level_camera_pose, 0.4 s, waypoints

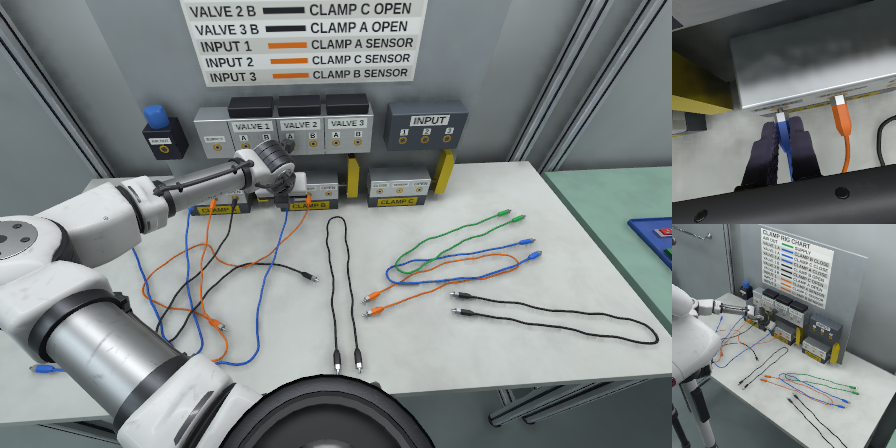R -126 534 568, -4 87 49, 100 0 7, 13. Base. Head -4 48. Camera 604, 0 74 67, 100 0 0
R469633392496587549600500507013 B500500500 E500500

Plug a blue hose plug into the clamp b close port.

R468634396496586551600500507000
